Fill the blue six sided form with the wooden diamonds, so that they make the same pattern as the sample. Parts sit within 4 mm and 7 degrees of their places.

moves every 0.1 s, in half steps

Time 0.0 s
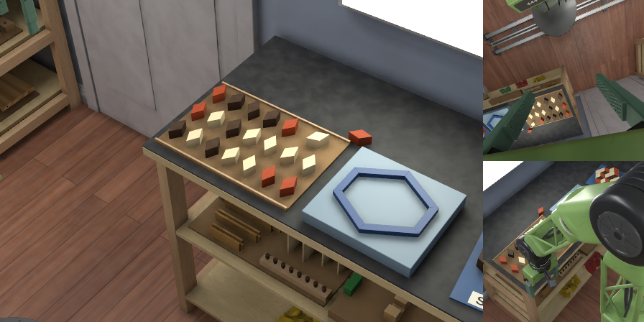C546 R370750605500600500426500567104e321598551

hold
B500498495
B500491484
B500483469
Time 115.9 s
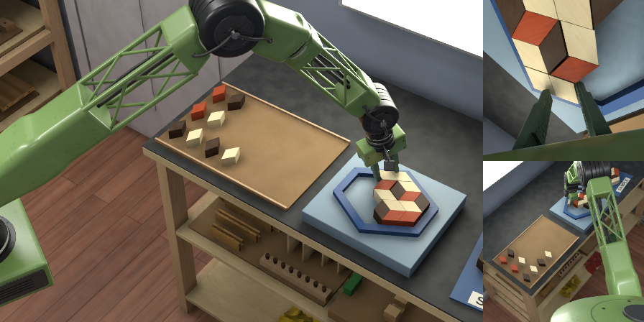C546 R579861588520598509410522462039e487718559

R489468499
R469470503499504502500
R447486514499510506506
R422496522499514511500
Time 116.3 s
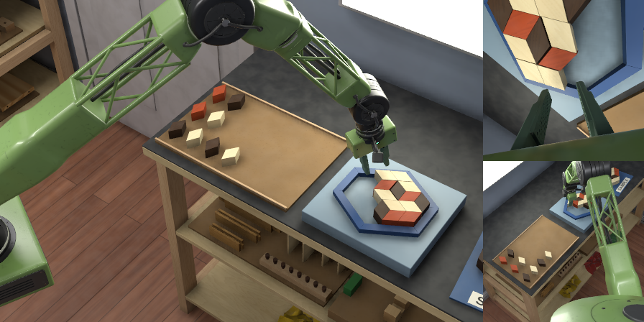C546 R571856590518598507408519467045e483712560

R407500525499518511500
R400500525498520512500
R397500526497520514500
R399500527497520514500
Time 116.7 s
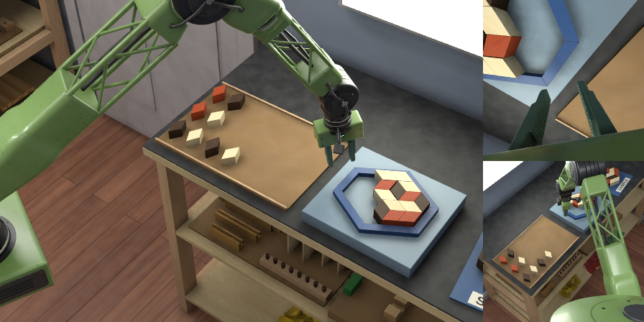C546 R549856596510599504402511481045e475704566

R396500528498520512500
R399500527496520512500
R399500527495520513500
R399502527496520512500
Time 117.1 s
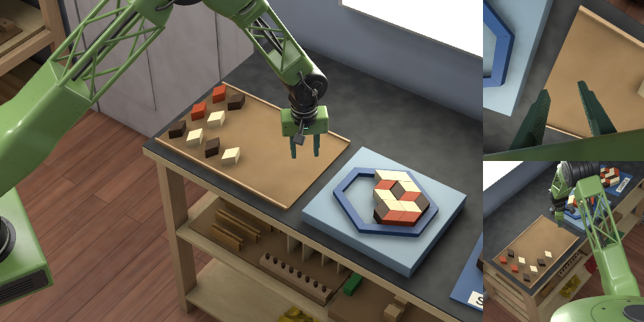C546 R526856602502600500400502496045e467698573

R399500527499520506500
R401498528500520504500
R402502529499518502500
R402508529499518502500
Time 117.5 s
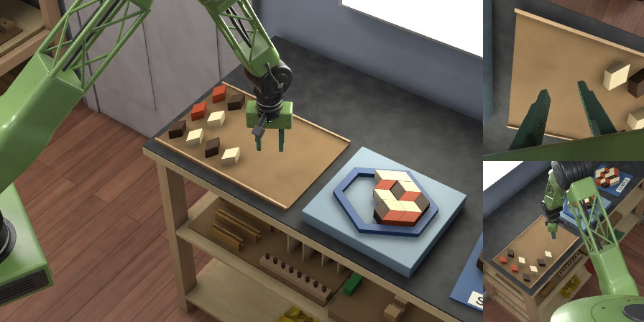C546 R504856609501600500401501511045e457692580

R403514527500520500500
R412528525502520501500
R419536524501518503500
R435532519499514502500
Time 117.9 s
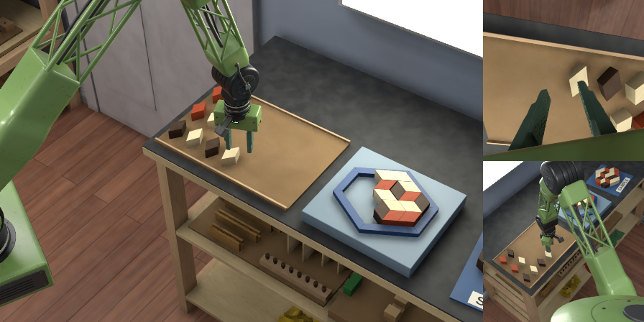C546 R485863615500600500403500525045e451691589

R451524515500510500500
R474514506
hold
hold
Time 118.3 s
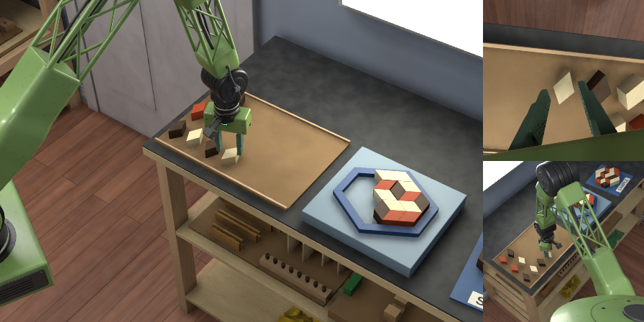C546 R481865616500600500404500528045e450693593

hold
R500516500
R500530500
R502528501
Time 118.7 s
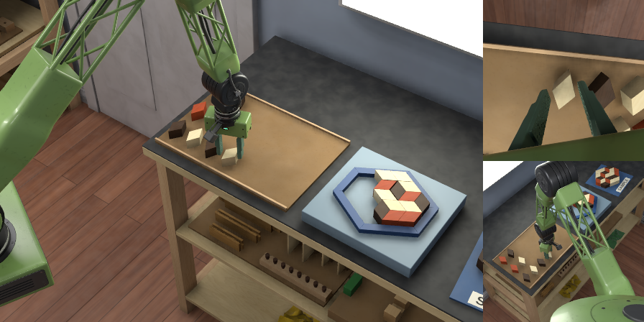C546 R481869616500600500404500528045e452695595

R500516500
R500508500
hold
hold
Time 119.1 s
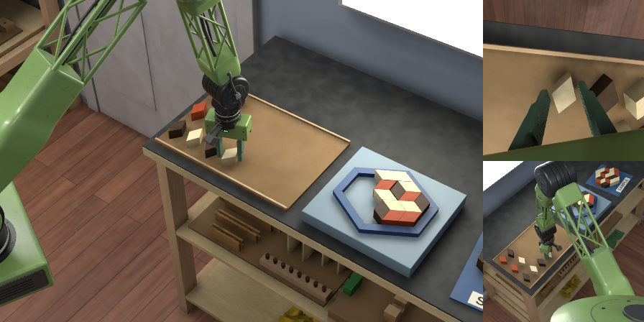C546 R481871616500600500404500528045e453697596

R500500500500500500479
hold
hold
hold
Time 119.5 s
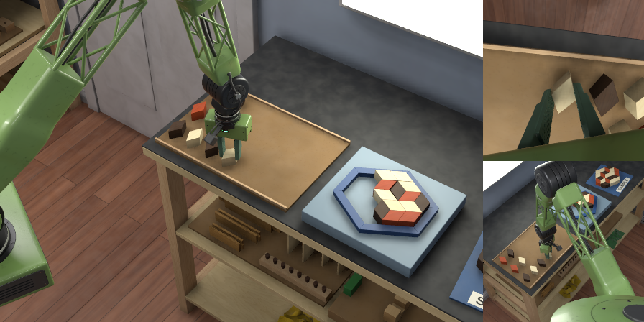C546 R481871616500600500404500528031e453697596

hold
hold
R500484500500500500490
R500456500
R512436491500506500500
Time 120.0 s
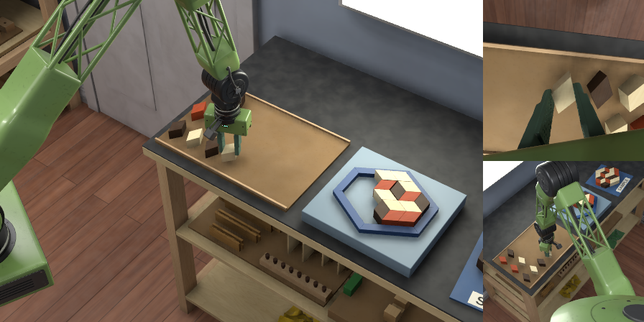C546 R481864616500600500404500529031e451694594

R533436477500516500500
R549446463499526502500
R560454457499532502500
R566468454500536500500
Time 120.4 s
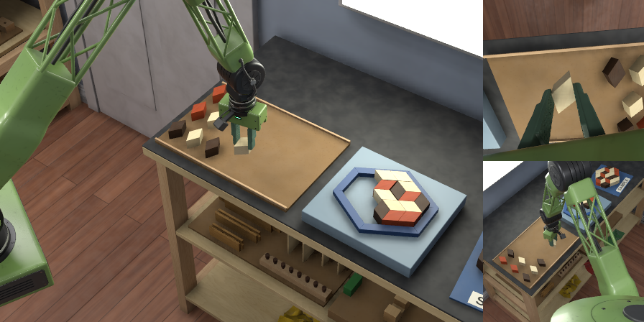C546 R492853608499600500412499548031e449686583

R572484450500536500500
R574496447500536500500
R575502445498536499500
R574500447499534497500
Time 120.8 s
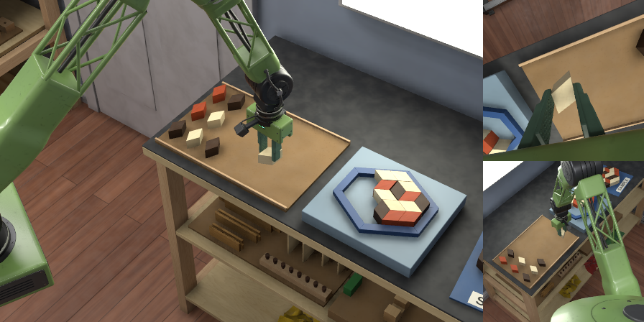C546 R509852596499600500429500570031e457687572

R574500447501536498500
R574500447500536500500
R576502448500536500500
R576500448498536499500
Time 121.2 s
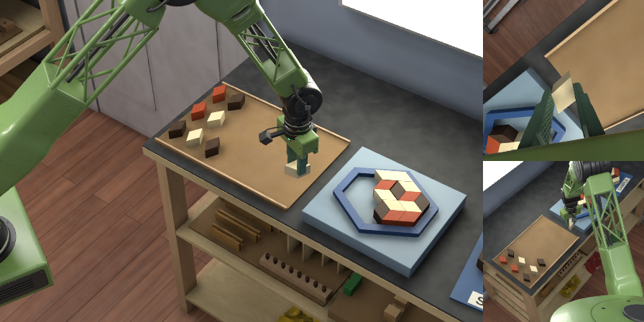C546 R525852584499600500451499587031e465691563

R575500445498536499500
R574502447500536500500
R574500447501536498500
R574500447499534497500
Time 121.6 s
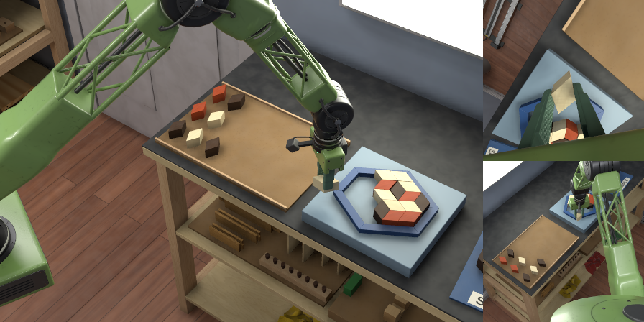C546 R542852572500600500477500597031e473696554

R574500447498534499500
R573500449500536500500
R573500449500536500500
R566504454500530500500
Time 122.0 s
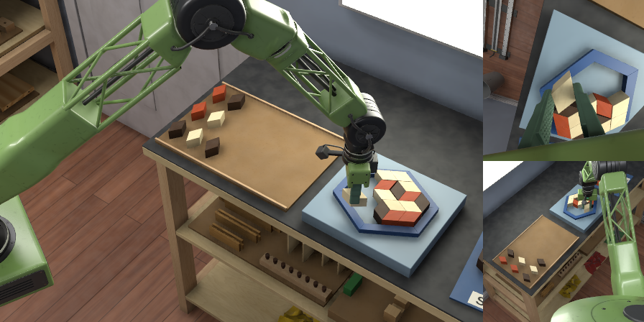C546 R558852560499600500503500600031e480703545

R555508461501524498500
R534508475499516497500
R515504490
hold
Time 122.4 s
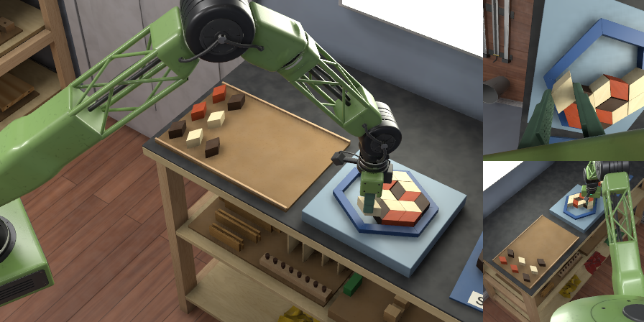C546 R564853556500600500513500599031e484707542

hold
hold
R500514500502500501500
R500528500504498500500
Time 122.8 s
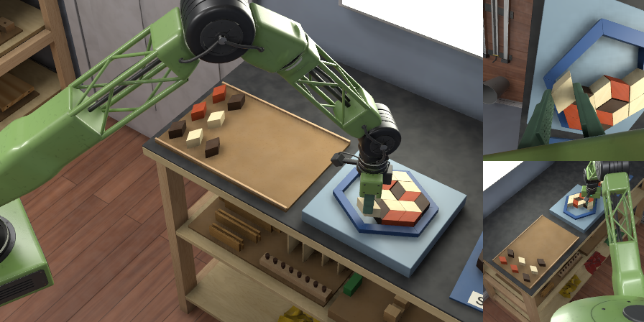C546 R564855556500600501512499599031e485708542

R504528500
R504518500
R504516502
R502518501
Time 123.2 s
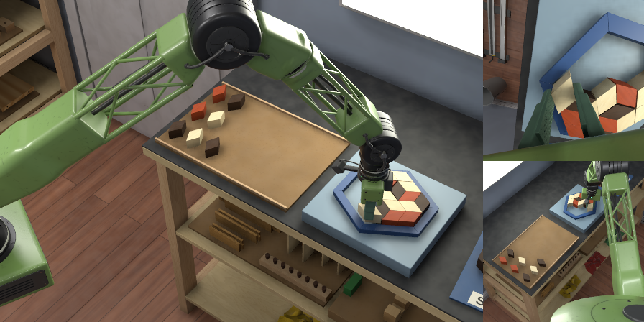C546 R565860556500600502512498599031e487711541

R500518500
R499516497
R499512497
R500508500500500500510
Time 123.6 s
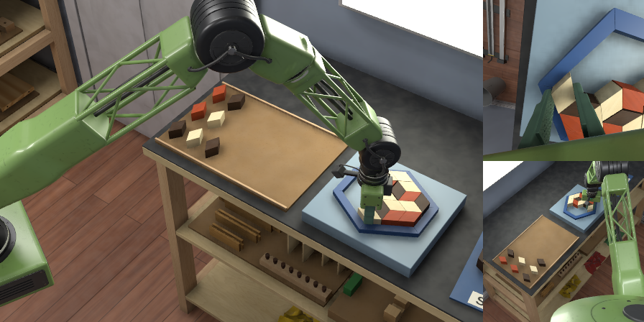C546 R565863555500600502512498599031e488713541

R500504500500500500506
hold
hold
hold
hold
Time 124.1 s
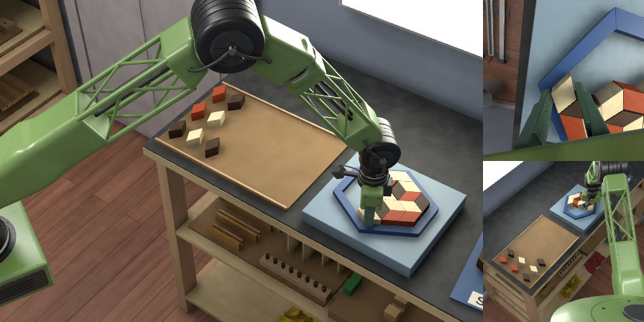C546 R565863555500600502512498599037e489714541

R500482500
R496466503
R478464515500498500500
R455474533500494500508
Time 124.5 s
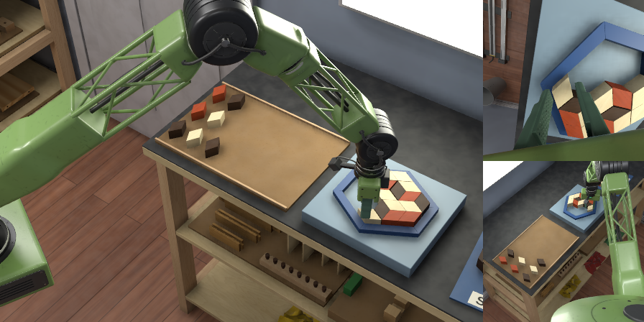C546 R563858557500600502511498599037e486709542

R433484548500488500500
R419494556500486500500
R414498563498486499500
R411500563497486501500
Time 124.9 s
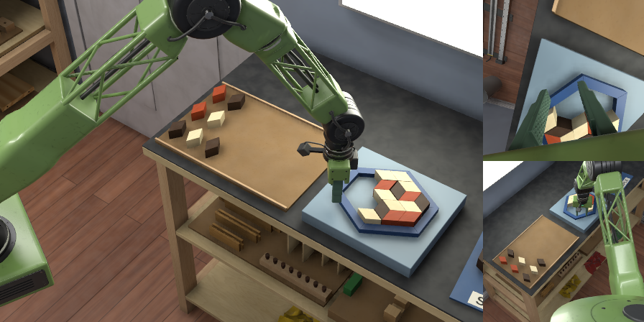C546 R544856571501600501500499600045e477701551

R408498564499486502500
R411500563502486501500
R411500563500486500500
R411500563499484502500
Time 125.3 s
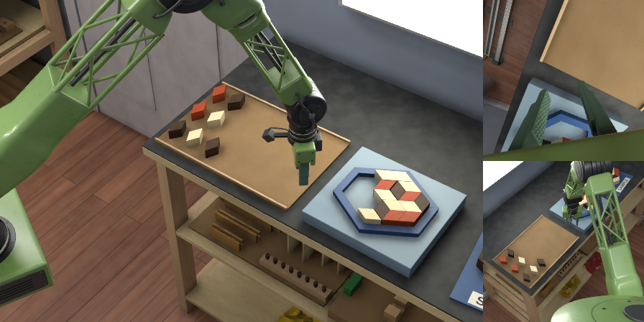C546 R524856585501600501489499599045e468694562

R411500563499484502500
R410498561500486500500
R411500563500486500500
R410500565499486502500
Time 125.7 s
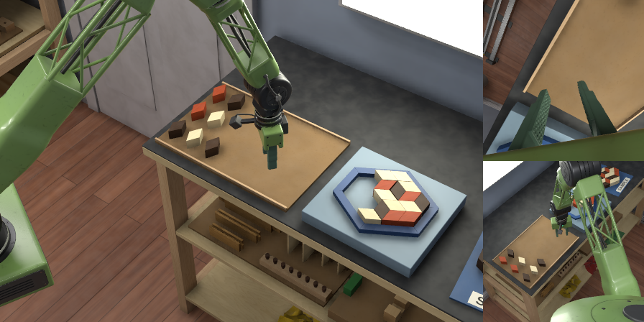C546 R504856599501600500478500597045e459690574

R411500563501486503500
R411500563502486501500
R411506563500486500500
R412512562499484502500
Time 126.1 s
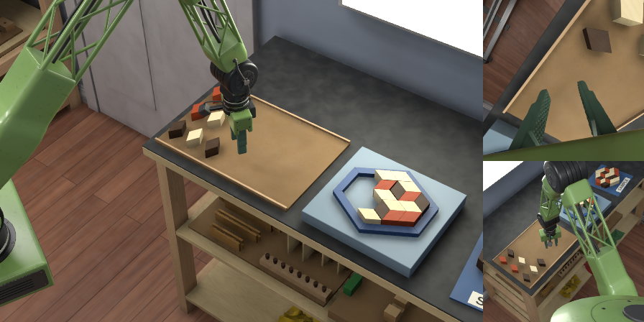C546 R485857614500600500467500594045e448687586

R418526558499486502500
R426538553500488500500
R440536545500490500500
R453526532502492501500
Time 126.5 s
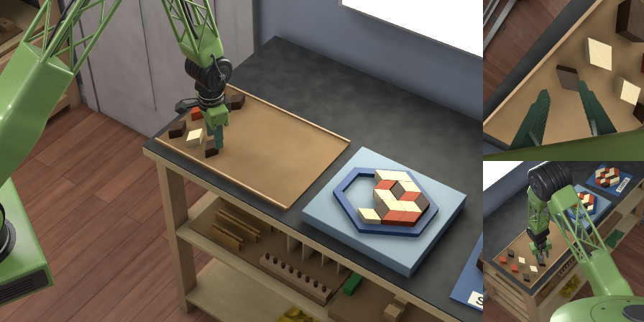C546 R470864624500600500459500591045e442690600

R475514516502496501500
R493504505
hold
hold
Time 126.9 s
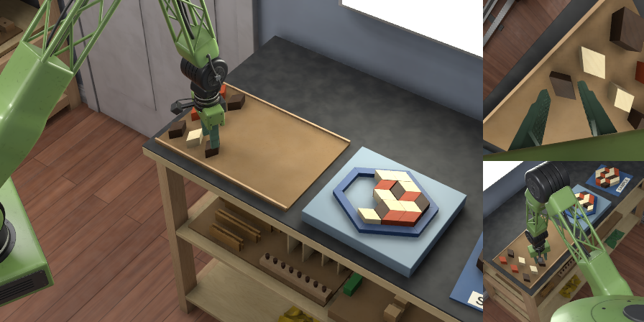C546 R468865626500600500458500591045e441691602

R500518500500498500500
R499532497
R501530498
R500516500
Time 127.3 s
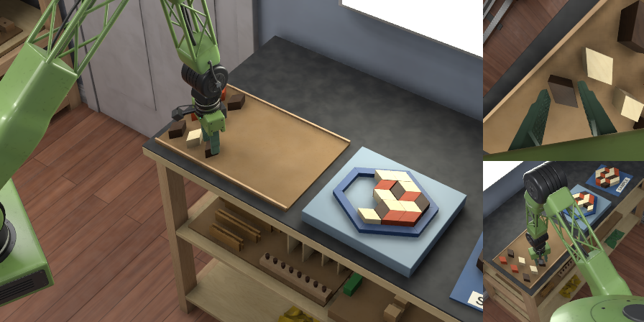C546 R468870625500600500457500590045e444695604

hold
R500504500
R501500498500500500479
R500500500
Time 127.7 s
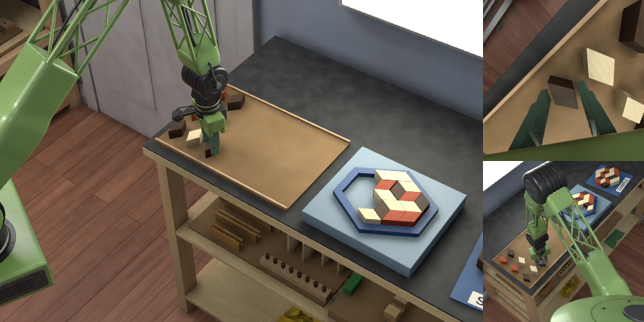C546 R468871625500600500457500590045e444696605

hold
hold
hold
hold
R500494500
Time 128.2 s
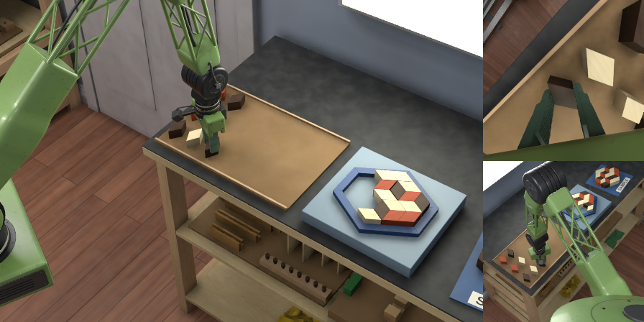C546 R468871626500600500457500590031e444696605

R500470500500500500490
R504446497
R524434486500496500500
R547438473499492502500
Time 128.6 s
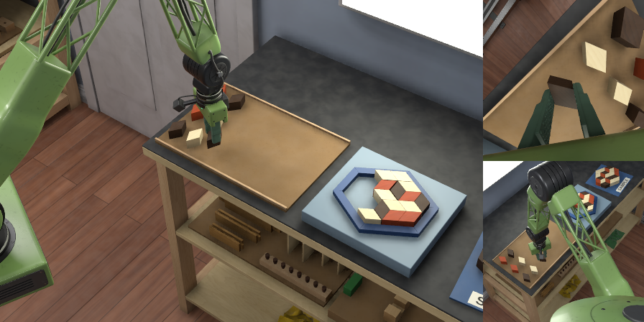C546 R471859624500600500455500589031e441689599

R566448463499490502500
R575460459500488500500
R584478454501488498500
R588494450500488500500
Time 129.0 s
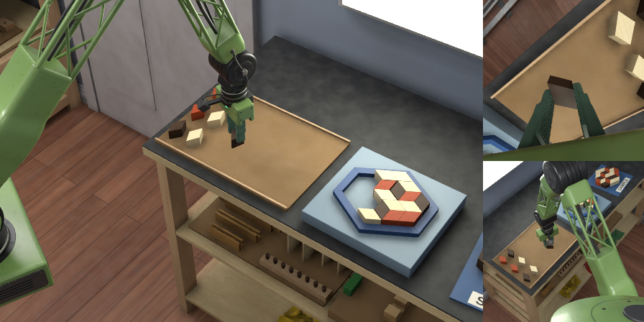C546 R488852614500600500448499585031e445684586

R591500449498488499500
R590500451498488499500
R588500450501488498500
R589502448501488498500
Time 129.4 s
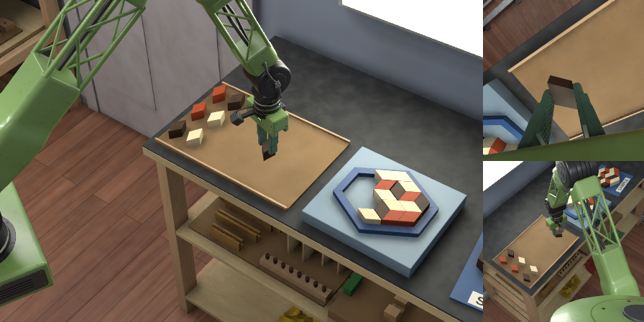C546 R508852602500600500440499580031e455688576

R589500448498488499500
R588500450498488499500
R590500451501488498500
R590500451501488498500
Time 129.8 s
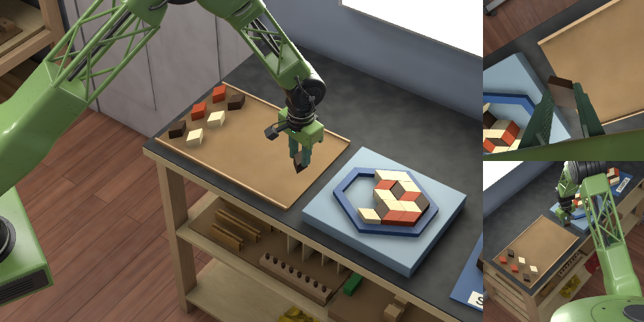C546 R528852591500600500432500574031e465693567

R588500450500488500500
R588500450500488500500
R589502448498488499500
R588502450499488497500
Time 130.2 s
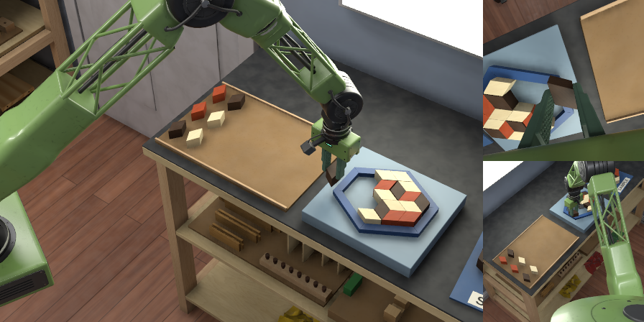C546 R547852579499600500426500567031e475700558

R586500454501488498500
R581500455500488500500
R566506463500490500500
R547510473
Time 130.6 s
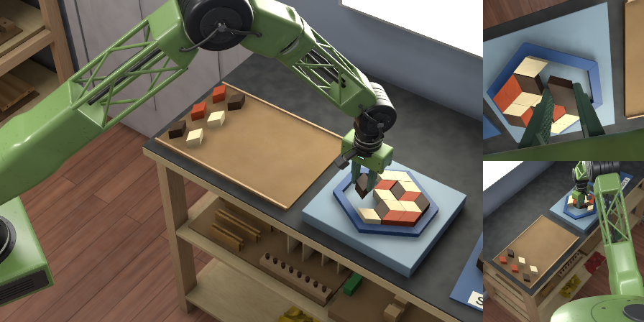C546 R563853570499600500421499561031e483708551

R526504485499498497500
hold
hold
hold
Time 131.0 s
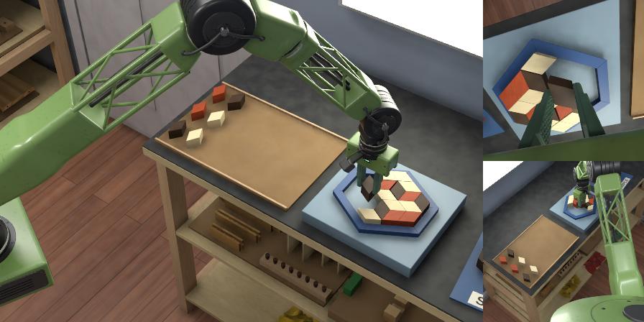C546 R565853569500600500420500560031e484710550

R500522500
R500540500502498501500
R500544500
R498532499
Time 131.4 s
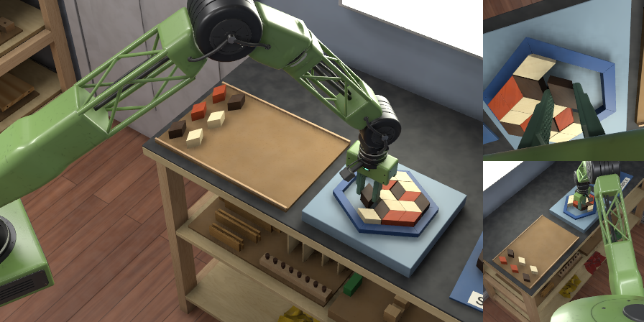C546 R565861569499600501420499560031e487714550

R498522499
R500516500501500498510
R500506500501500498508
hold
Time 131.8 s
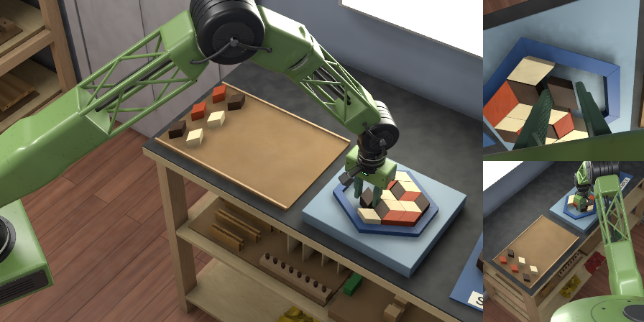C546 R565863569500600501420500560039e488716550

hold
R500498500498500499500
R502488501489502487500
R504482500481502476500
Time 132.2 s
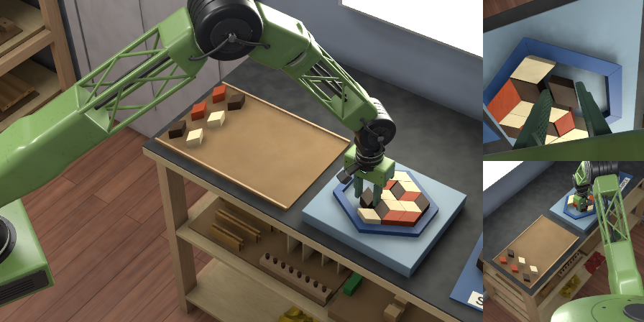C546 R566862569507600495420508560039e487714552

R504486500481500476500
R509498496485500481500
R515502492492500489500
R520498488
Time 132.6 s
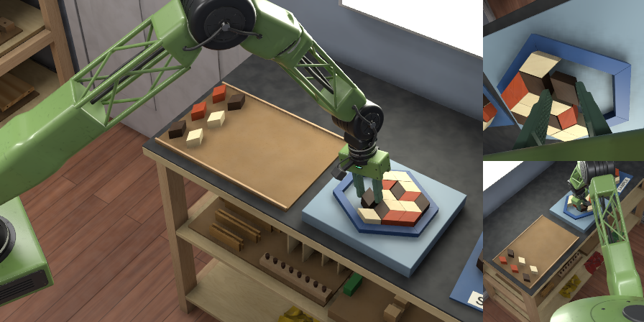C546 R568861568518598487422522559039e484711556

R518500487
R510500494
hold
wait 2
R497484501
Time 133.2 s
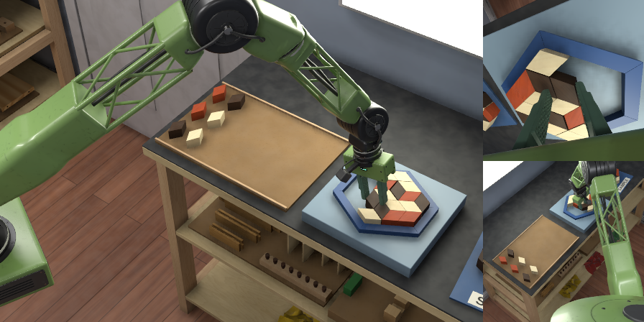C546 R570861566518598487422522559039e485712555

R492468507
R476472528502504501500
R460488549504510502506
R443498567506514506500
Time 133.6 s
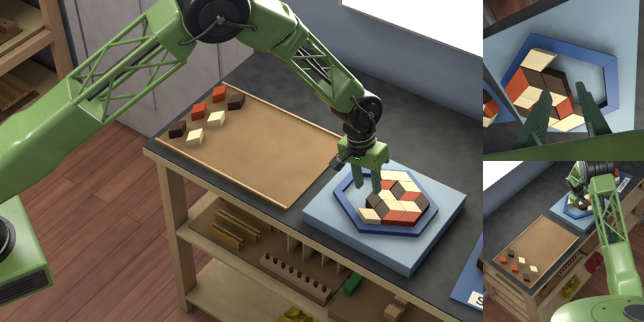C546 R565856572517598487424521562042e481708558

R432498579508516507500
R428500586508516507500
R427500588508516507500
R427500585508518507500
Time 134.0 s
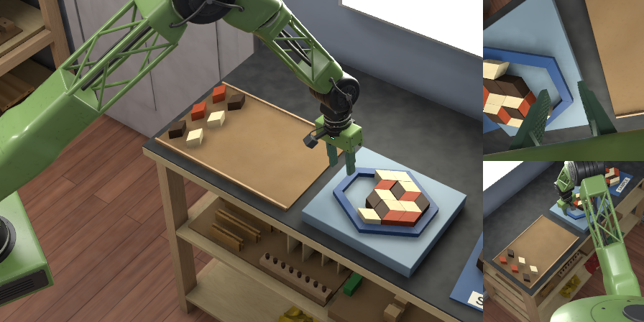C546 R550856591511599491432514572045e474704569

R427500585509518509500
R426502587509518509500
R427500588507518508500
R427498588507516508500
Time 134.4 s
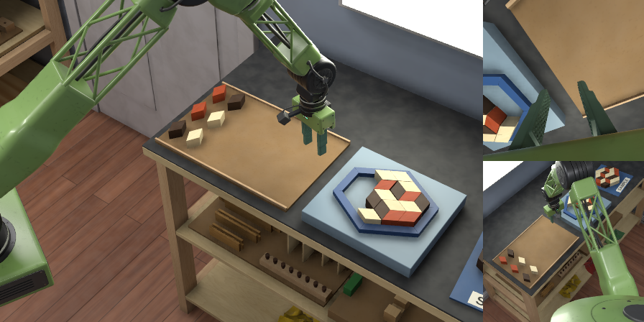C546 R534856610505600496442506581045e467702580

R428500586507516508500
R429500585506518506500
R428500586504518505500
R428500586503518504500
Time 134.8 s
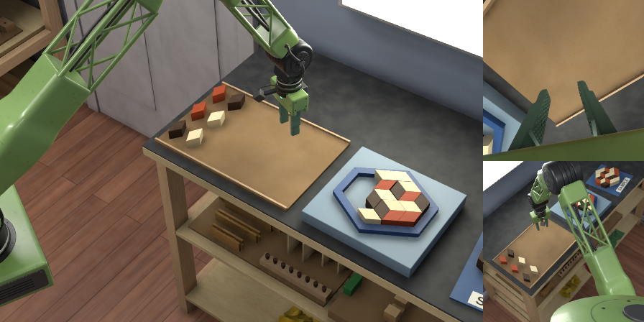C546 R518856630500600500453501588045e459700591

R429502585502518501500
R429502585500516500500
R429500585500516500500
R432504584502518501500
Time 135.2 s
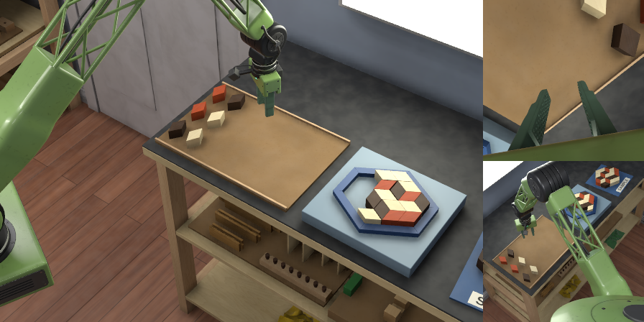C546 R502856649500600500465500594045e449700604

R433512582502518501500
R435526578500518500500
R438538573500516500500
R451536557500512500500
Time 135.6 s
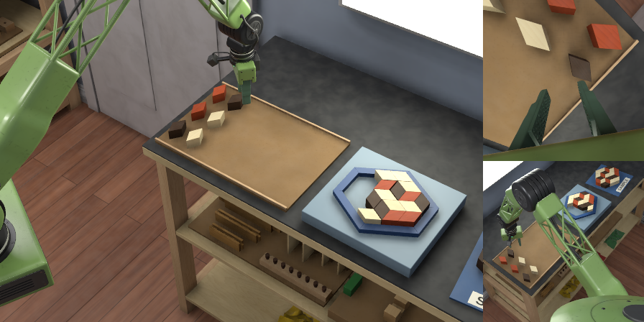C546 R488861666500600500478500598045e441704617

R466526543502508501500
R483514523502504501500
R493504508
hold
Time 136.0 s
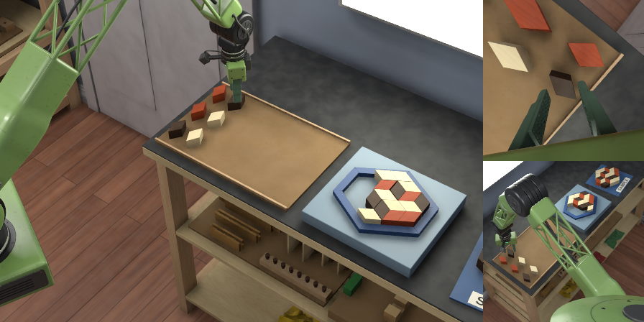C546 R483865672500600500482500598045e439707622

hold
R502516501
R502530501
R502530501
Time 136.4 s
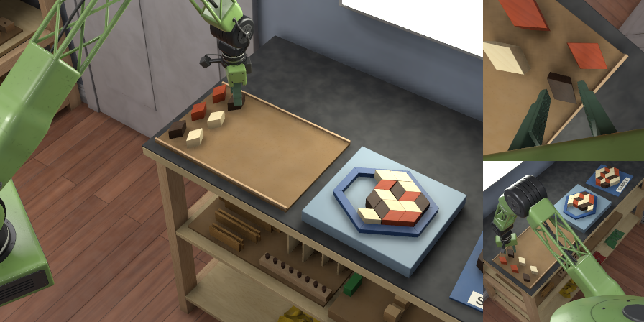C546 R484869672500600500482500598045e440709623

R501518498
hold
R500502500
R498500499500498500479
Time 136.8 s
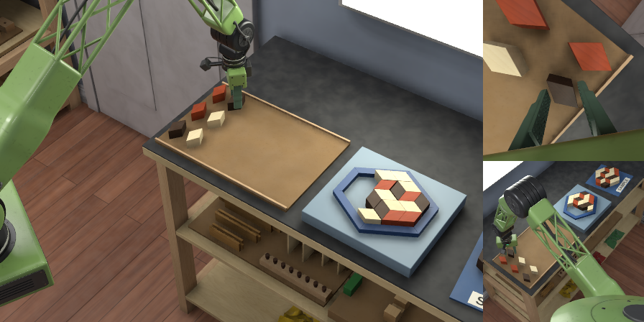C546 R484871672500600500482500598045e441711624

R500500500
hold
hold
hold
